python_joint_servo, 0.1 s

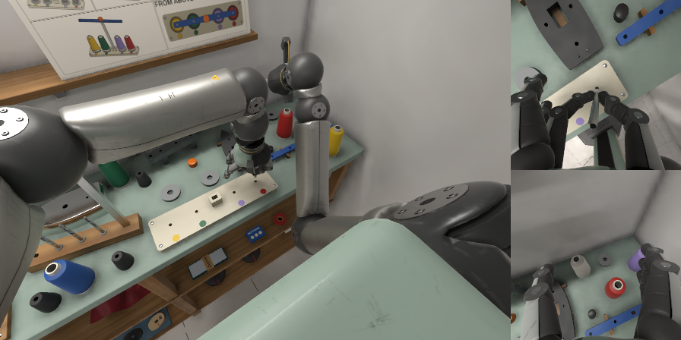R joints 23 4 23 122 -15 -90 99, 623 -436 209, 76 -27 -59, -33 -94 0, 126, tips 0 -75 145, 23 74 147, 0 74 147, -23 74 147. L joints 97 -23 -99 69 -72 -2 -126, 466 -261 74, 19 -17 -97, -62 -79 1, 2, tips 0 12 145, 23 -78 145, 0 -8 147, -23 -78 145. Torso joints 667. Base. Camera 119 -43 588, 53 -34 -78, -54 -84 0
right.servo_j([0.394, 0.077, 0.409, 2.130, -0.265, -1.575, 1.722])
right.gripper.move(0.126)
right.move_thumb(0.000, -0.075, 0.145)
right.move_index(0.023, 0.074, 0.147)
right.move_middle(0.000, 0.074, 0.147)
right.move_ring(-0.023, 0.074, 0.147)
left.servo_j([1.685, -0.403, -1.725, 1.197, -1.261, -0.036, -2.192])
left.gripper.move(0.002)
left.move_thumb(0.000, 0.012, 0.145)
left.move_index(0.023, -0.078, 0.145)
left.move_middle(0.000, -0.008, 0.147)
left.move_ring(-0.023, -0.078, 0.145)
torso.move(0.667)
base.move(0.000, 0.000, 0.000)

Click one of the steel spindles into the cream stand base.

right.servo_j([0.384, 0.074, 0.412, 2.131, -0.265, -1.564, 1.722])
left.servo_j([1.576, -0.400, -1.624, 1.148, -1.348, -0.167, -2.273])
left.gripper.move(0.000)
left.move_thumb(0.000, -0.001, 0.139)
left.move_middle(0.000, 0.011, 0.136)
torso.move(0.671)
